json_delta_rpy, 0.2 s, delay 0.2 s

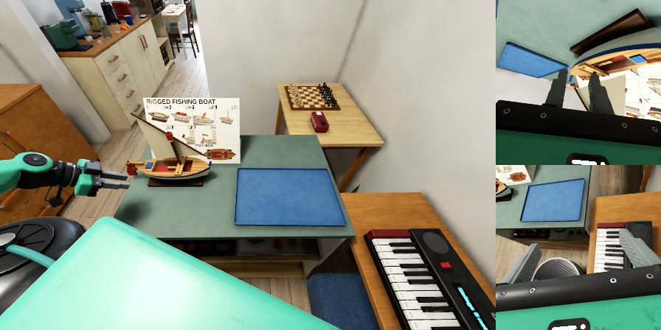R 381 -437 436, 52 55 -66, 60 -78 -18, 110. L 316 560 178, 58 -42 -70, 58 81 0, 30. Base. Head 23 48. Camera 123 31 686, 62 26 -74, 39 -92 0

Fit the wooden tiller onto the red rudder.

{"left": {"position": {"x": -3.4, "y": -4.1, "z": -2.5}, "rotation": {"roll": 0.2, "pitch": -0.2, "yaw": 0.7}}}
